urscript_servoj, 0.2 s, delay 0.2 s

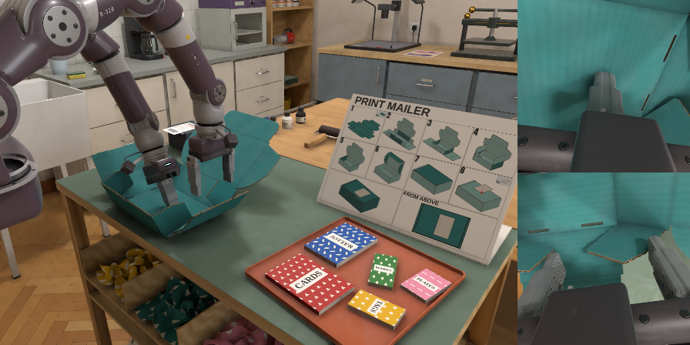R joints -7 55 6 87 0 34 -85, 511 -132 94, -3 0 -100, 100 4 -3, 94. L joints -18 54 32 74 66 27 -45, 454 -36 16, 0 -43 -90, -2 -90 43, 0. Torso joints 765. Base. Camera -44 -846 524, 64 65 -41, 70 -71 -2
servoj([-0.1265, 0.9581, 0.0980, 1.5206, 0.0024, 0.5893, -1.4832]) # right
rq_move(0) # right
servoj([-0.3138, 0.9370, 0.5592, 1.2971, 1.1536, 0.4662, -0.7822]) # left
rq_move(255) # left
set_torso([0.765])
set_base([0.000, 0.000, 0.0000])

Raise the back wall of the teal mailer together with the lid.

servoj([-0.1361, 0.8929, 0.1369, 1.6258, 0.0017, 0.6186, -1.5297]) # right
servoj([-0.3157, 0.9576, 0.5520, 1.2870, 1.1432, 0.4582, -0.7715]) # left
set_torso([0.764])
set_base([0.000, 0.000, -0.0001])
